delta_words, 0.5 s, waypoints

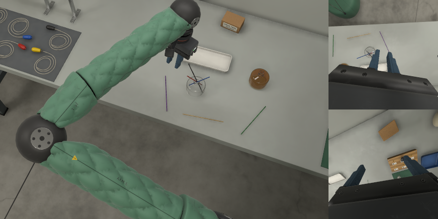R 694 1056 790, 0 100 0, 89 0 -46, 110. L 36 1070 687, -12 99 -10, -81 -3 59, 22. Camera 1309, 0 90 44, 100 -1 0

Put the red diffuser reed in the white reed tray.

R right 2 up 1 near 2 L right 57 down 29 away 19 tipnear 9 cw 12 tipleft 8
